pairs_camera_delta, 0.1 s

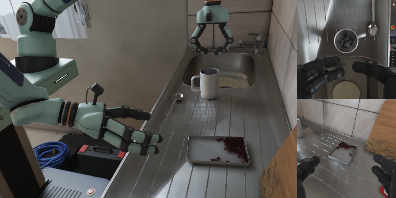R -3 74 614, 95 20 22, 14 36 -92, 124, tips 0 -74 177, 15 72 178, -15 73 178. L 245 -178 941, 8 92 38, -94 -6 33, 22, tips 0 23 159, 15 -22 160, -15 -21 160. Camera 469, -11 -88 -47

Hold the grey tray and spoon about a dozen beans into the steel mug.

done
